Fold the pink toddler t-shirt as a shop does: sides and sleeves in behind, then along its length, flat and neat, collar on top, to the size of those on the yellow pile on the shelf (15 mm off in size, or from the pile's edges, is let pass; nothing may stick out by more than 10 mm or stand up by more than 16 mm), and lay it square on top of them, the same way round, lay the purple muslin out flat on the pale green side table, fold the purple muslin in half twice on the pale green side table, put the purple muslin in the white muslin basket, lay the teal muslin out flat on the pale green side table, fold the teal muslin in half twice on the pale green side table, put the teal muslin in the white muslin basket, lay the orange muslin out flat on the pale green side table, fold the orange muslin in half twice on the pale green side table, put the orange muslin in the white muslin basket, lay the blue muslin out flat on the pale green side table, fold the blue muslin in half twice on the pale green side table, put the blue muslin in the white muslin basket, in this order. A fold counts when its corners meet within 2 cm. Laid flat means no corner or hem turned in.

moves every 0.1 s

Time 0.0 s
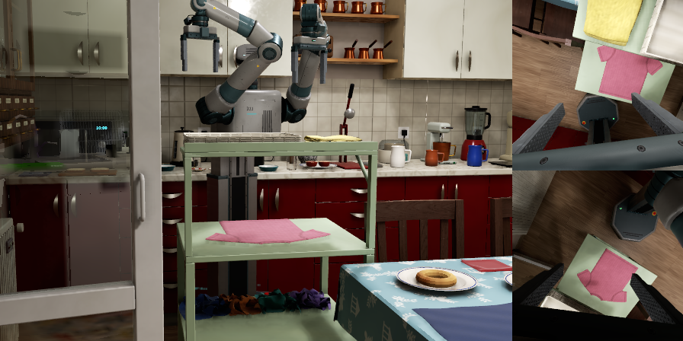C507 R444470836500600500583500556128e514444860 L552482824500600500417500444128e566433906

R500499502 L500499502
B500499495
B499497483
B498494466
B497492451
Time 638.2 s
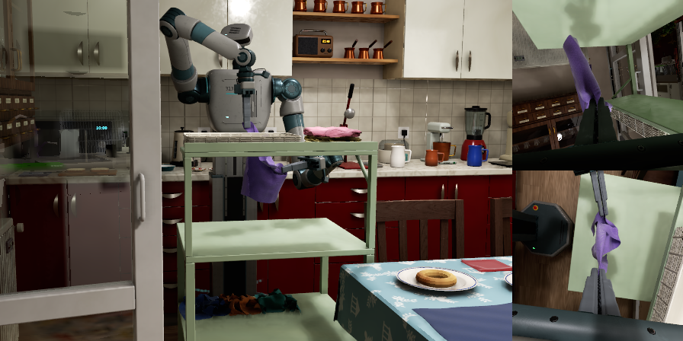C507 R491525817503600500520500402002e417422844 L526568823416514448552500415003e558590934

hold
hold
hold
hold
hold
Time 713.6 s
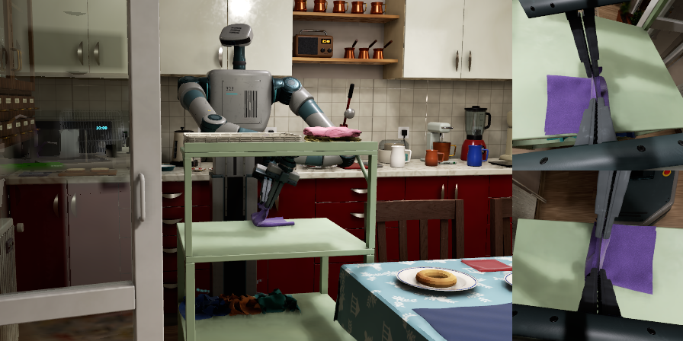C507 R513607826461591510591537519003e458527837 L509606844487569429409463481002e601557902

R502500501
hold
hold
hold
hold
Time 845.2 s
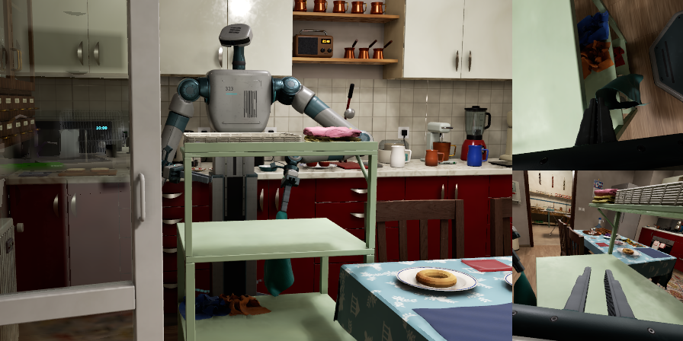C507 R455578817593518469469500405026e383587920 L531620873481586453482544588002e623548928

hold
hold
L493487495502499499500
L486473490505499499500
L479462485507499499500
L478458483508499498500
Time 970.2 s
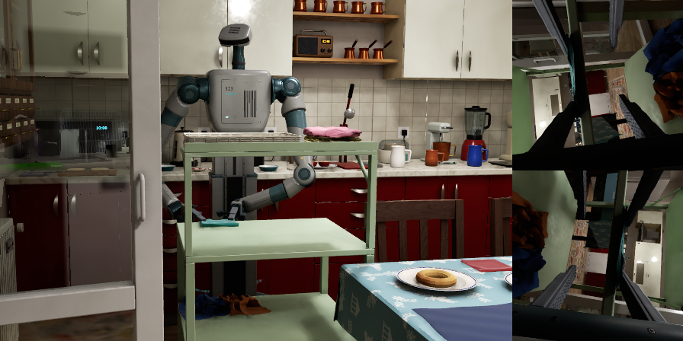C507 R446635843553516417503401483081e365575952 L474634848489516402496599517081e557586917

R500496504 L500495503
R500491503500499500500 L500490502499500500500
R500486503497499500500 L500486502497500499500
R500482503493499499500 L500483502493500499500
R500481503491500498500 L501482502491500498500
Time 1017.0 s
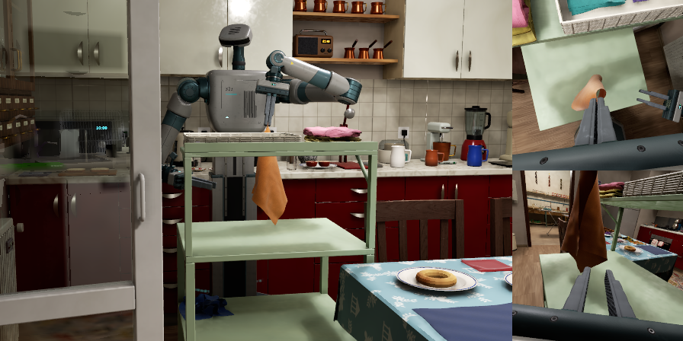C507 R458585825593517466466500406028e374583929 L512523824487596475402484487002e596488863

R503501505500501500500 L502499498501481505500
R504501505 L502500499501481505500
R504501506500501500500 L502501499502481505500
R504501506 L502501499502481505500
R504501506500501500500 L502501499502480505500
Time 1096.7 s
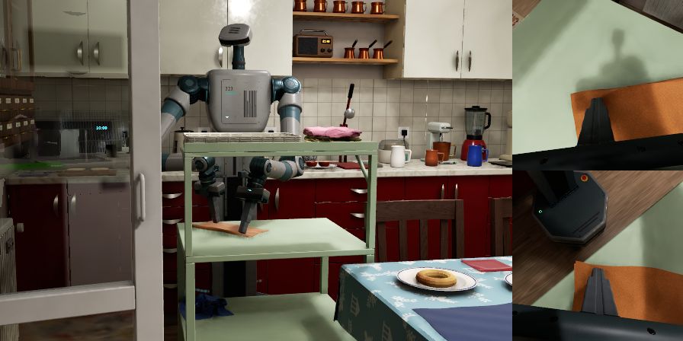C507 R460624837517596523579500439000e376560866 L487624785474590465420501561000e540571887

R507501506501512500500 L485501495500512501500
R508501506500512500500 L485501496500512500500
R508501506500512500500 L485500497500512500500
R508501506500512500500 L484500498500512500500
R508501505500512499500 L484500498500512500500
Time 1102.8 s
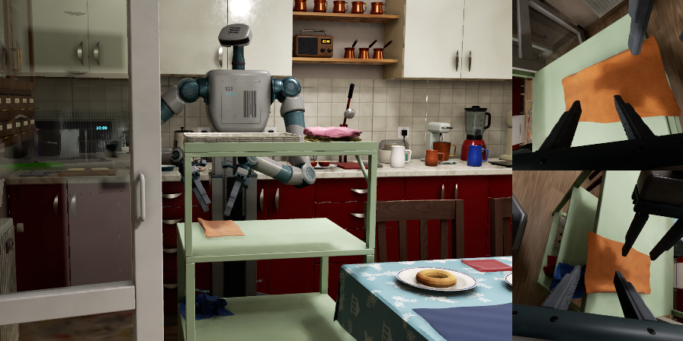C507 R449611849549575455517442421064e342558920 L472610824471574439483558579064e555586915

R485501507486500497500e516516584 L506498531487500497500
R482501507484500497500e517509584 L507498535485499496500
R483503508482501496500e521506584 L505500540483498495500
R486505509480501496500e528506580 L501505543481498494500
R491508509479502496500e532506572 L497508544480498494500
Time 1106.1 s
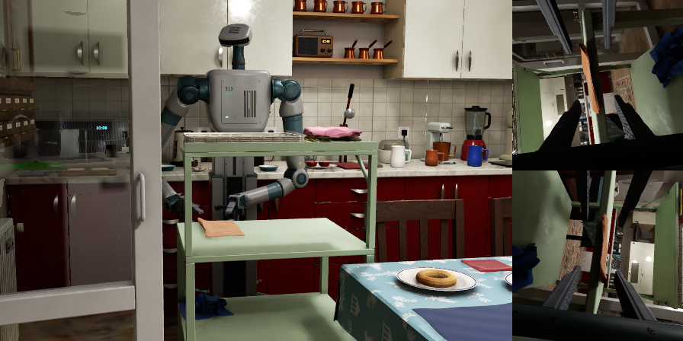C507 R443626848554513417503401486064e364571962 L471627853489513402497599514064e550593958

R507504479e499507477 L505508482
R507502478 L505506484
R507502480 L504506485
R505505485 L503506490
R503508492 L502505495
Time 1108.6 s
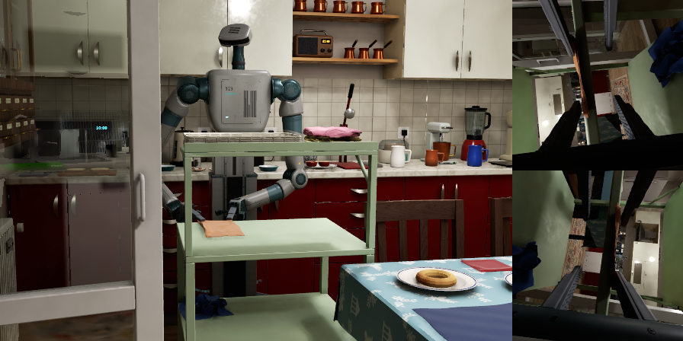C507 R445632840554514417503401485064e365576951 L472632846489515402497599515064e549594953

R501503501e495499492 L500502501
Re495499493
hold
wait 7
L501500500
R500501501501500501500 L501501501501499500500
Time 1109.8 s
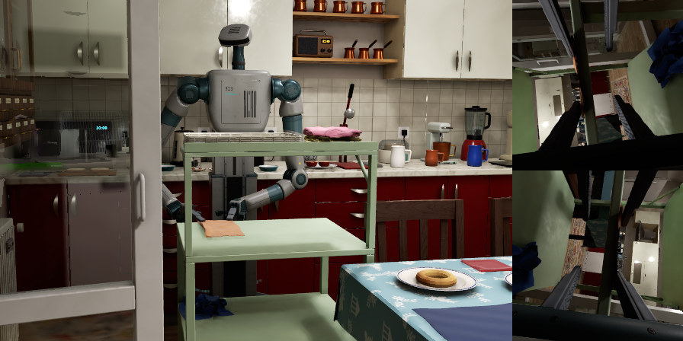C507 R446633840554514417503401485064e364575949 L472632847488515402497599515064e549594953

R500501504
R499500507 L500501503
R499500509 L500501503500500500500
R499500509 L500501504
R499500507
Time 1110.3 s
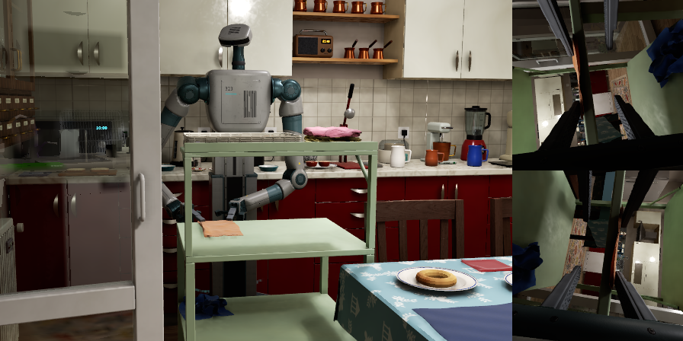C507 R445633842553515417504401485064e363575951 L472633847489515402497599515064e549594953

L501500503
R500496503 L501495503
R500491503 L501490503
R500487504498499499500 L500487503498500500500
R500485504495499499500 L500486503495500499500
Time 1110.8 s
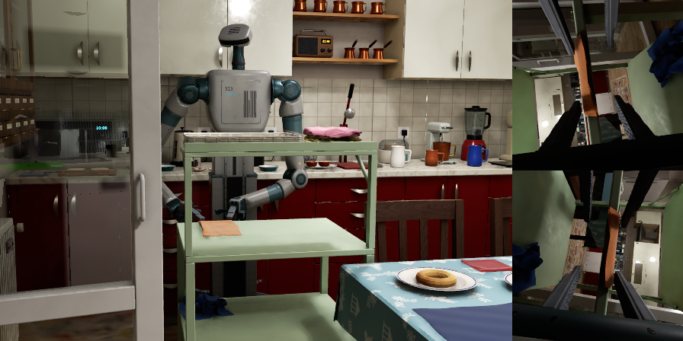C507 R445631843554515417504401485064e362574952 L472630848489515402497599515064e549594955

R499485503493500498500 L500487504493500499500
R499486503493500498500 L500487503493500499500
L500490502495500499500
R500494502 L501494502
hold
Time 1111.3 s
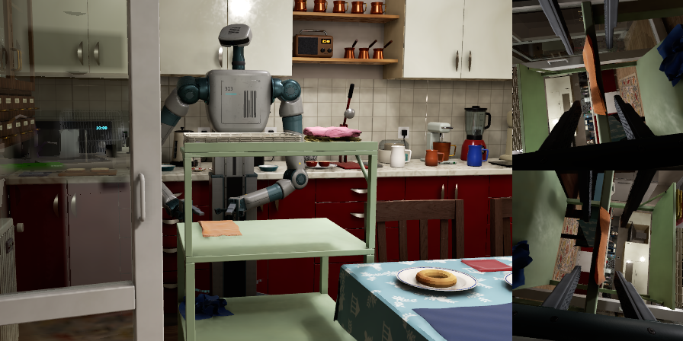C507 R444627844554508416502400492064e361573952 L472626849489508401498600508064e549594954

R501498501499500500500 L501499501499500500500
hold
hold
hold
R501499501499500500492 L501499502500500500492
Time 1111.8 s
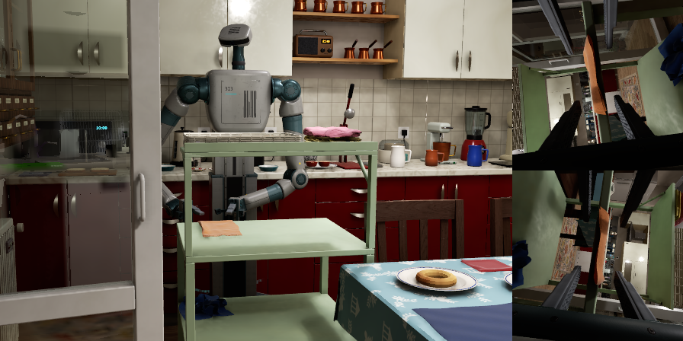C507 R444626844554507416501400493064e361573951 L472626849489507401499600507064e549594954

R500498502
R500496502499500500492 L500497503500500500492
R500494502 L500495503
R501493502500500500492 L500493504500500500492
R501493502 L501493504
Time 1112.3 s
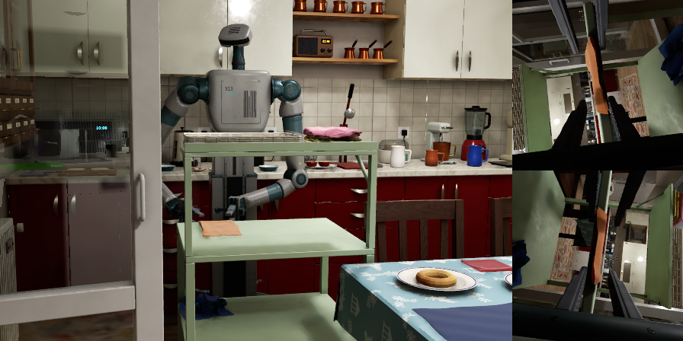C507 R444625844554506416501400493040e360572952 L472625850489507401499600507041e550594955

R501493502500500500494 L501493503500500500493
R501493502 L501494501
R500494501 L501494500
R501494501 L501494500
R501495500 L501495499
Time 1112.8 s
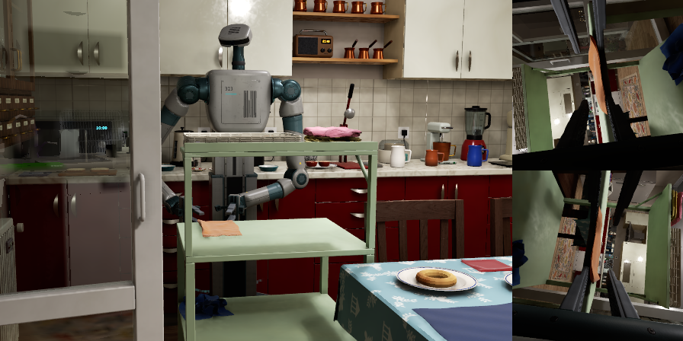C507 R444623845554507416501400493034e360572953 L472623850489507401499600507034e550594956

R501496499 L501496498
hold
hold
R501499500
R501499500
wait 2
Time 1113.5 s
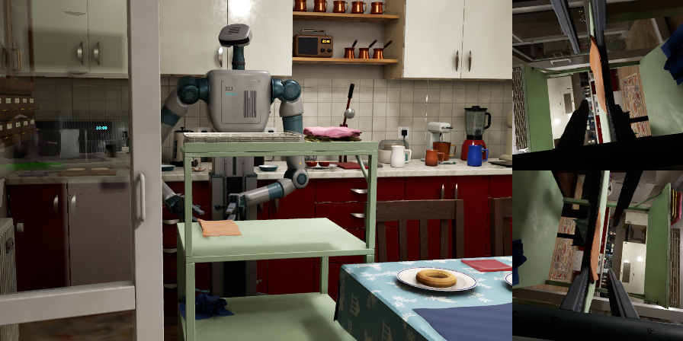C507 R444622844554506416501400493034e360572953 L472622849489507401499600507034e550594956

R501502501500501500492 L501502501499500500492
R501505501 L501505501
R501505501500501501492 L501505501499500501500
L501503501500500501492
R501500501500500500492
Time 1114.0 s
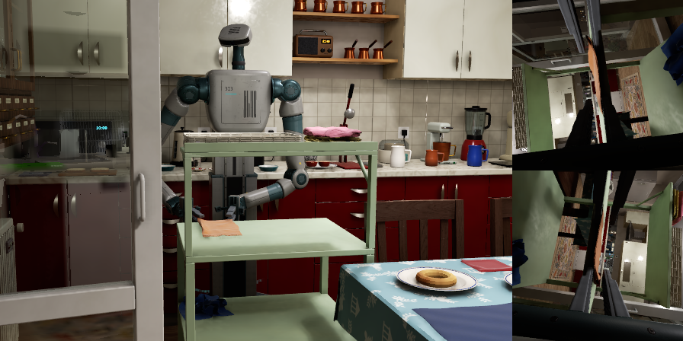C507 R444624844553507416502400493018e361572953 L472624849489506401498600506018e550594955

L501499501500500500492
R500499501500500500496 L501499501
L501499501500500500496
R501499501500500500497
R501499501 L500499501500500500497
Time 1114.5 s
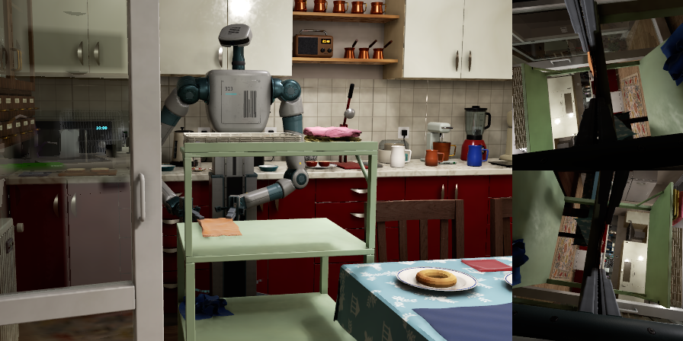C507 R444624844553507416502400493002e361572953 L472624849489506401498600507003e550594955

hold
hold
R500494501503500501500 L501495501504500501500
R501489501507500502500 L501490502507500502500
R501484502510500503500 L500484504510500502500
R501482502512499503500 L500482504512501503500
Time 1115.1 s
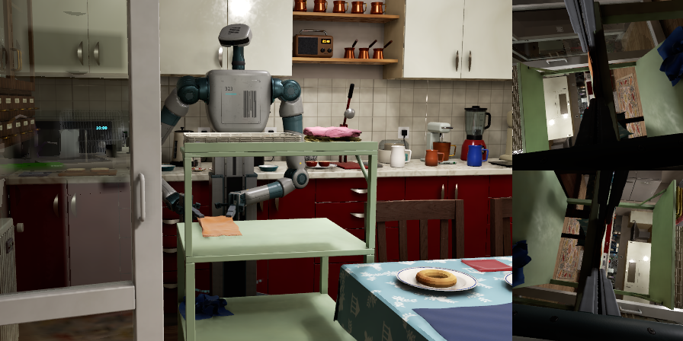C507 R444621844553512416503401487002e361571957 L472621850489513401497599513002e551593958

R502478500515499503500 L501478500515500503500
R502474496517499503500e541509542 L502475496517500504500e500500501
R503470493520500504500e558518539 L502471493520500505500e498500491
R503469492521500505500e563523524 L502468491521500505500e497501481
R501469492523501506500e556526503 L502467491523500505500
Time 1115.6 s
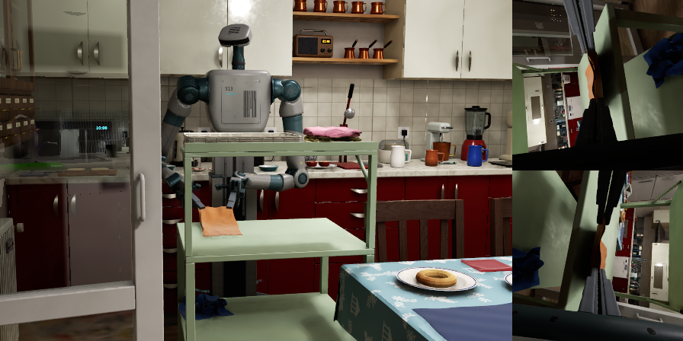C507 R445611842554534423508407464002e376575971 L473611848488535407492593536002e551593958

R500470492523501506500e543526481 L501468491523501505500
R500471493523501505500e528525464 L501470493523501505500
R500473494522501505500e515523451 L500472494522501504500
R501475496522500505500e506520441 L500473496521500504500
R501475496521500505500 L500474497520500504500
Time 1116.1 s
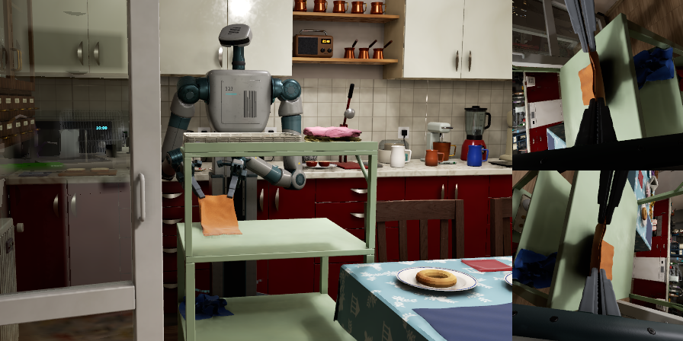C507 R446599839549560437513423437002e388585959 L473600844485561422487577563002e545594944

R502475497521500505500e490511423 L501474497520500504500
R502475497520500504500 L501475497520500504500
R501475497520499505500 L501474496521500504500
R501475497521499504500e488496410 L501474496521500504500
R502474497521499505500e484488407 L501474497520500504500e474484448
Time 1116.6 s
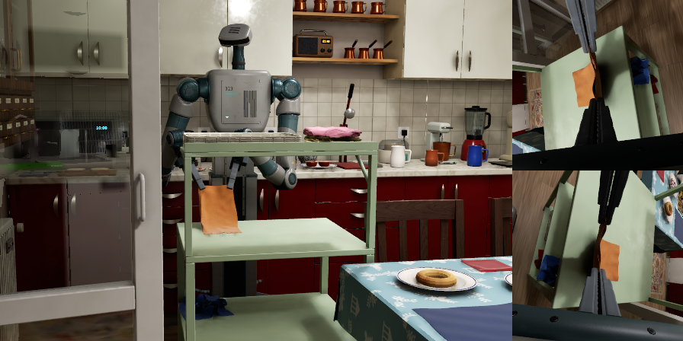C507 R446590837545577456516444419002e385588928 L473590843480579442483555582002e533591927

R502475497521499505500e481480409 L501474497520501504500e485480444
R501478498517499504500e483479426 L495473496514502505500e518473430
R500483500513500503500e487482447 L494476497510502504500e555462416
R500486502509500502500e491486464 L501486503509500502500e580451412
R501488504507500501500e493488473 L508492506509499501500e568455431
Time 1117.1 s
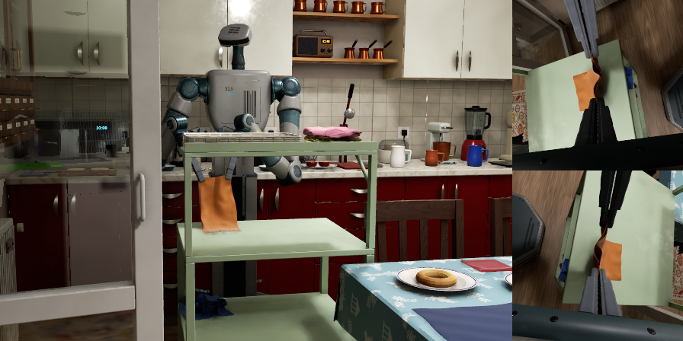C507 R446582836541587475519464408002e379581900 L471580841476588458482538591002e542579899

R501488504506500501500e494488476 L509494507509499501500e541467457
R500489504506500501500e495489477 L505492506508500501500e517480476
R499489503506499501500e496488477 L501491504507500501500e505486483
R499489503506499501500e497488477 L500490503506500501500e502488485
R501483503509499502500e489478466 L500484503510500502500e500484481
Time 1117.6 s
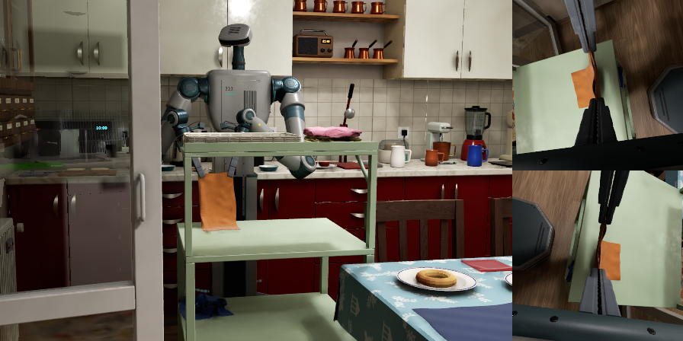C507 R446577837540590482520473406002e377577891 L473577842475591468480528594002e552569886

R501474505515500503500e477460448 L500474504515500504500e504471469
R500464506520500504500e470443435 L500465506520500505500e508460460
R499460507523500505500e472436434 L500459507523500505500e510454457
R498459511523500505500e478439443 L499459511523501505500e508456463
R497461517522500504500e484447456 L498460517521501504500e505462470
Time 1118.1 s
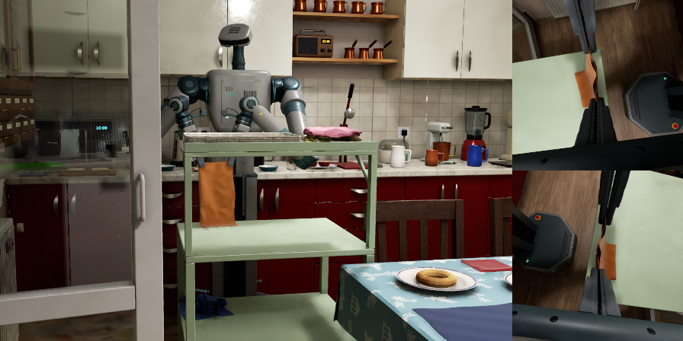C507 R446565838535594505520498402002e368557869 L473565844470595492480502598002e554555872

R496463522520500503500e486456468 L497464522519500504500e504469477
R495465524518500503500e488460475 L497466525518500504500e505472481
R495472525515500503500e486465482 L496473525516500503500e508476485
R496482525513500503500e483470490 L496482525513500503500e512480489
R496492526510500502500e480475498 L496492526510500502500e514484493
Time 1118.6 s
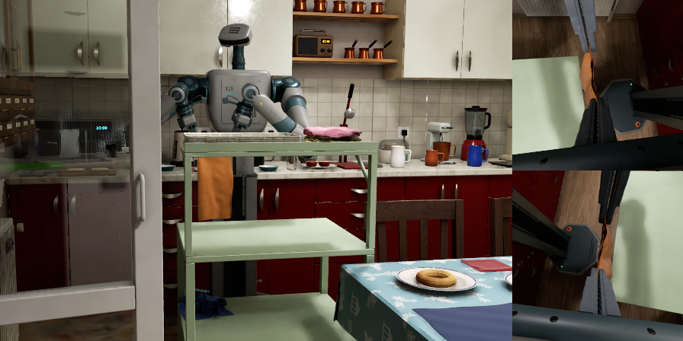C507 R444553847530591527520522404002e362541859 L471553853466593514480478596002e556544864

R496496526509500501500e478477502 L496497527509500502500e516487495
R496502523507500501500e478479505 L497502523e517488497
R498508516504500500500e480482506 L498509516e519488498
R500515509501500500500e482484508 L500515508e521488499
R500518504e483486508 L500518504e521488499
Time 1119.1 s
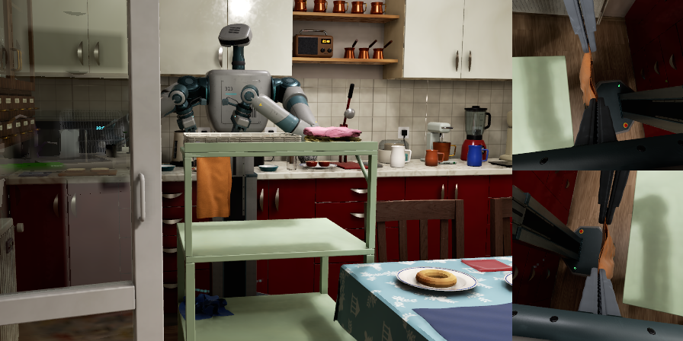C507 R442555855529589535520530407002e353532861 L470555860464591521481470594002e563539863

R501519500498500499500e484486507 L501519501498500500500e521486499
R501519497496500499500e487489506 L502519497496500500500e517488499
R502519494494501499500 L503519494495500500500e513494501
R503518492493500499500 L503518491494500499500e508501503
R502515492 L503515493495500499500e505503503
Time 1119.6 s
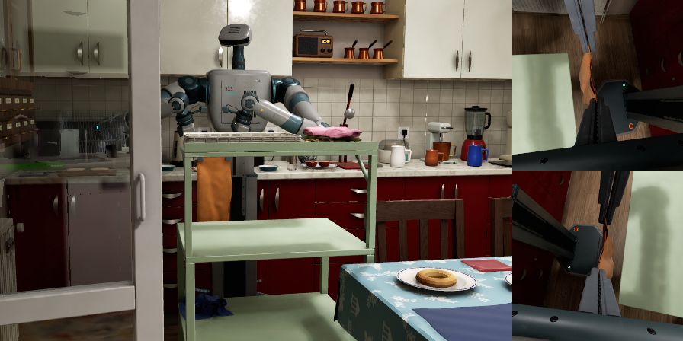C507 R443563853530590530520525405002e348529863 L470563859465592517481475595002e570535863

R502509495497500499500
L501504499498500500500
hold
R501499502499500500500
L501499501
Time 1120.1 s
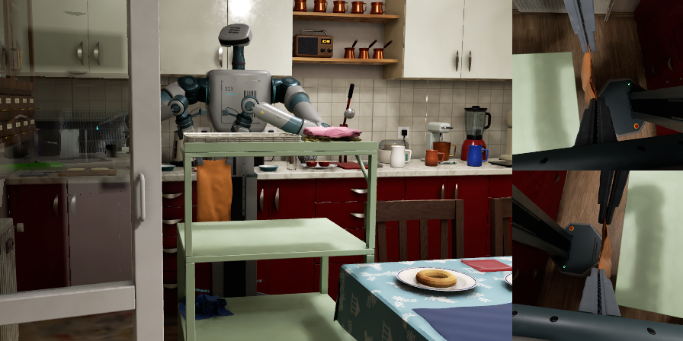C507 R443565852531591528520523405002e348530864 L470565857465593514480478595002e570536863

hold
hold
hold
hold
hold
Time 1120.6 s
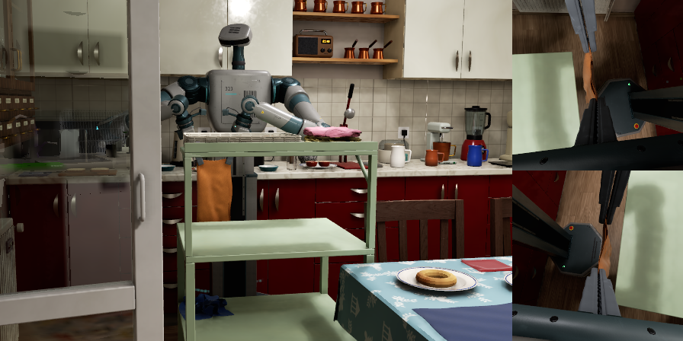C507 R443565852531591528520522405002e348530864 L470565857465593515480478595002e570536863

R501499501
hold
hold
hold
hold
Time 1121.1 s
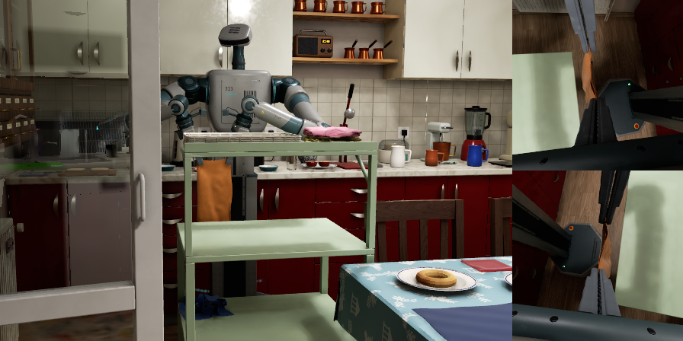C507 R443565852531591528520522405002e348530864 L470565857465593515480478595002e570536863

hold
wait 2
R501500500 L501500500
R503503491498500500500 L503503491498500500500
R505507481496500499500 L505507481496500499500
R506510472494500499500 L507510472494500499500
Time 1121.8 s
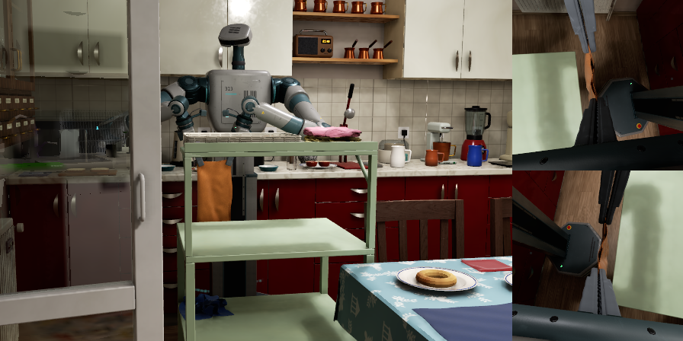C507 R444567848531591526520520404002e349530864 L471567854466593513480480596002e571536863

R507511468493501499500 L508511468493500498500
R507512467492501499500 L508512467492500498500
R507512468492500499500 L508512468492500498500
R507513468492500498500 L508513468492500499500
R507515468491500498500 L508515469492500499500
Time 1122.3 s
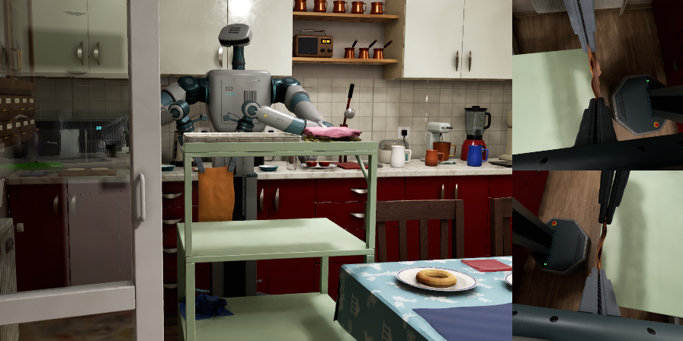C507 R446572834533593517520510403002e352533862 L474572840468595504480490598002e572534863

R508517468491500498500 L508517469492500499500
R508517469491500499500 L508518469492500499500
R508517469492500499500 L508517469491499498500
R507517470492500499500 L508517469491499498500
R507518470492500498500 L507517469491500498500
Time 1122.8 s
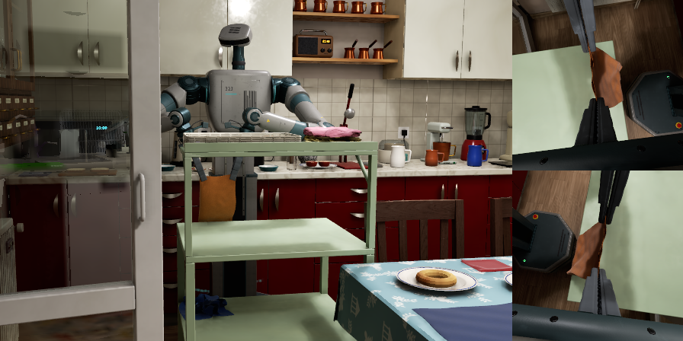C507 R449580821535593507521499402002e355536861 L477579827470595493480501598002e573535864

R507518469491501498500 L507518469492500499500
R507517469490501498500 L507517469491500499500
R507517469490501498500 L508517469490500498500
R507516469489500498500 L508517469489500498500
R508517469489500498500 L507517469489500498500
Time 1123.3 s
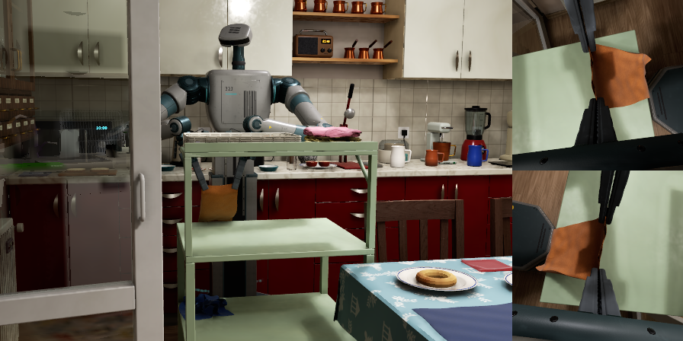C507 R452587808538593495520486403002e358540861 L479587814472594481481513597002e573536865

R507517469489500498500 L507517469489499498500
R507517469489500498500 L507516469488500498500
R507517469489500498500 L507517469488500498500
R507516469488500498500 L508517470488500498500
R507514470487500498500 L508515471488500498500
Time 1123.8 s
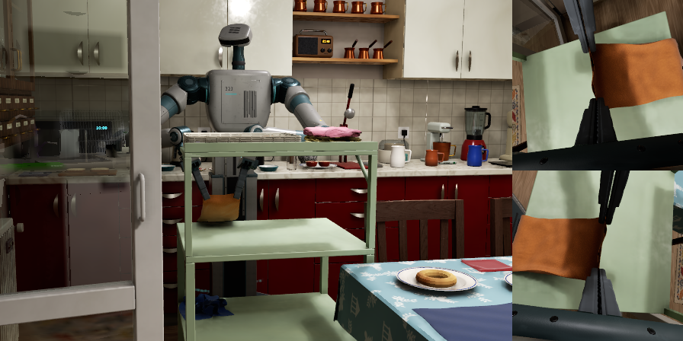C507 R454594795540590481520472406002e361544861 L482594801475591467481529594002e572539866

R507513471487500497500 L507513472487500498500
R507511472486501497500 L507511472487500497500
R507510472486500497500 L506511472486500497500
R506510472486500497500 L507510472486499497500
R506510474487500498500 L506510474487500498500
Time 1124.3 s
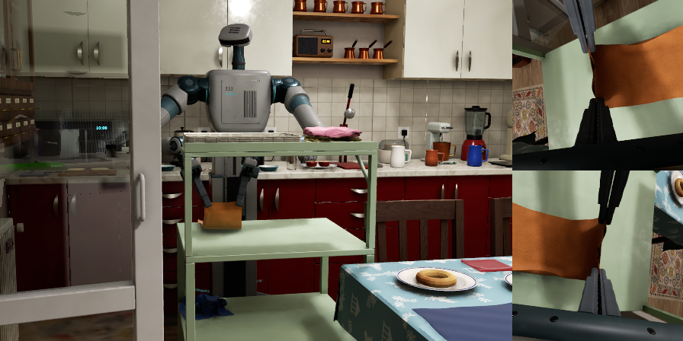C507 R457600784544583466518454413002e363548863 L484599789479585451482546587002e571542867

R504507482490501498500 L505507482491500498500
R503503492 L503503492494500499500
R500500508496500499500 L500500507496500500500
R497500521496500499500 L497500521495500500500
R495500530494500499500 L495501530494500499500
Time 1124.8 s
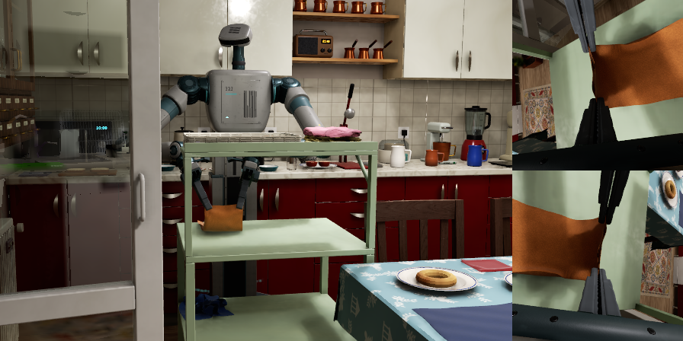C507 R457601783545579458517447417002e363551866 L485601789480580444483553583002e571545869

R494501534494500499500 L494501534494500499500
R494500534494500499500 L493501534494500499500
R494501533494500499500 L494502534494500499500
R494504532493500498500 L494504533493500498500e502515513
R494507533493500498500 L494506533493499498500
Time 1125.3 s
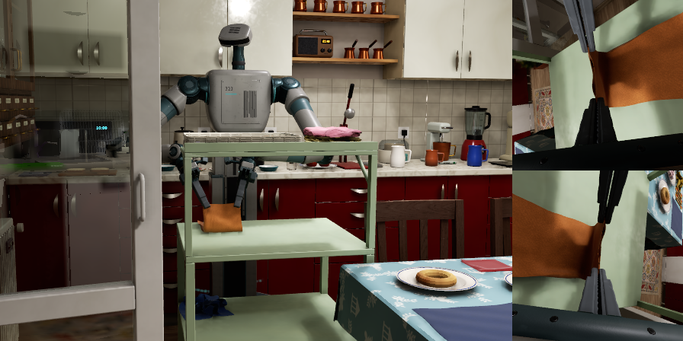C507 R454602796546574451516439422002e355553878 L482602802481575437484561578002e574552875

R494509533493500498500 L494508532493500498500
R494509533493500499500 L494509533493500499500
R494510532493500499500 L494510532493500499500
R495510532493500499500 L494511532493500499500
R495512532492500498500e492512540 L494512532493500498500
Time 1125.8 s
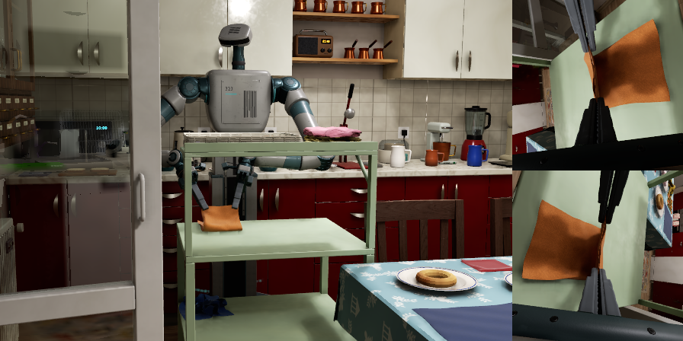C507 R451607809548568445515432428002e349556892 L479607815483569430486568572002e573559882

R495513532492500498500e497519550 L494514533492500499500
R495515533492499498500e505528562 L494515533492500498500
R494515531492500499500e514534570 L494515531492500499500
R495511523e514528556 L496510523
R496506513e511517534
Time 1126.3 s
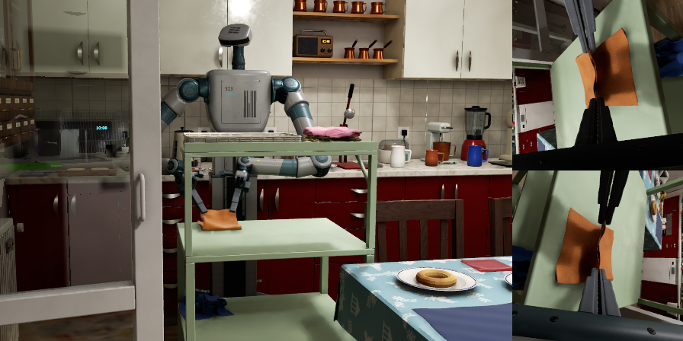C507 R449612821549561439514425436002e350566915 L477612826484563424487575564002e571568891

hold
hold
hold
hold
hold
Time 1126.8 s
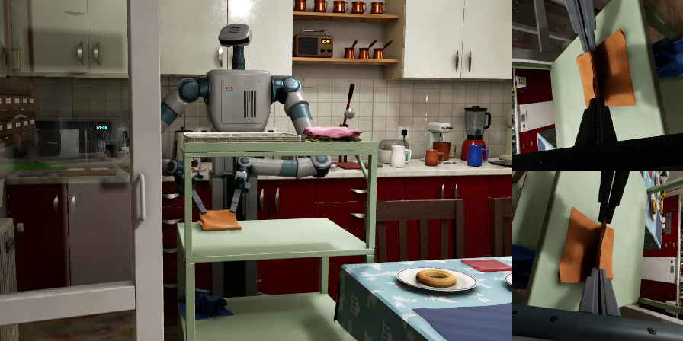C507 R449613821549561438514424436002e351567918 L477613827484563424487575564002e571568892

hold
R501499502
R501499502
hold
R501498502
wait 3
R500502504499500499500e503504508 L500502504499500499500
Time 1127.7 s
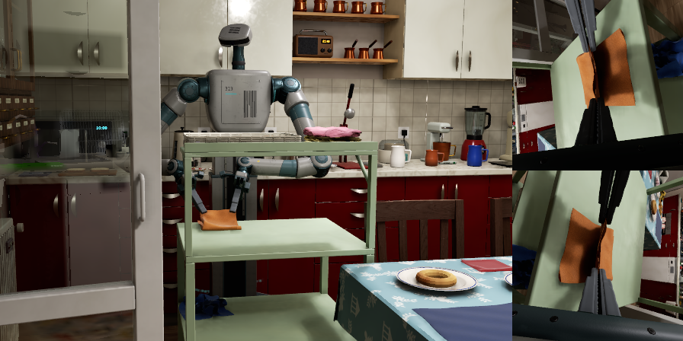C507 R449613821549561438514424436002e351567918 L477613827484563424487575564002e571568892

R499504507498500499500e506507517 L498505507498500499500
R498507510497500499500e508509524 L497507510497500499500
R497507510496500499500e509509526 L497507511496499499500
R497507510e509509525 L497508511496499499500
R498507510497500499500e510508525 L497508510496500499500
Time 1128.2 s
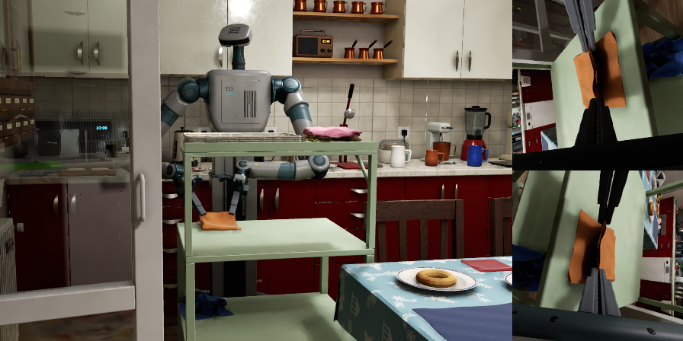C507 R448616825550558436512422439002e354570927 L476616830485560421488578561002e569571895

R498508511496500499500e511509528 L498509510496500499500
R498509512495500499500e514509532 L498510511495500499500
R497511513494500499500e514509535 L498511513494500499500
R497510513494501499500e514507533 L497510513494500499500
R497507510495501500500e510504523
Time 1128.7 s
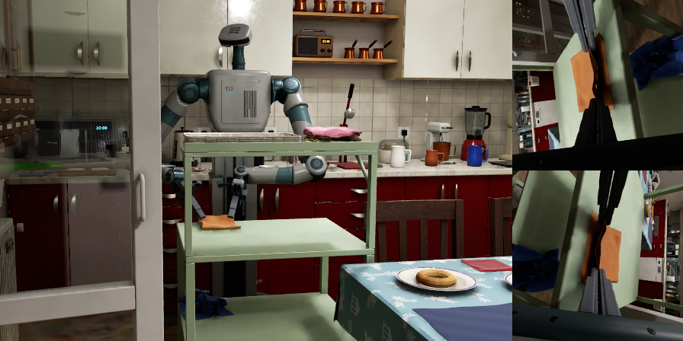C507 R447620829551553432511418444002e359573939 L474620834486554417489582556002e568575899

Re506502513 L499504506
L500501502499500500500
hold
hold
hold
hold
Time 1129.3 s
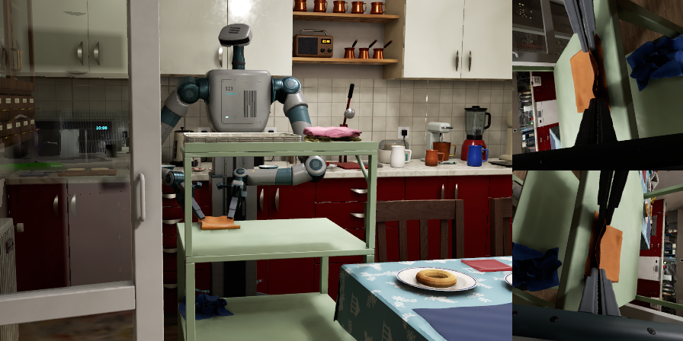C507 R446620830550552431511417445002e360574942 L474621835486553416489583555002e567575900

R501497501500500500512e501502500 L501497501500500500512
R501496500e503502502 L501496500
Re503502502
hold
hold
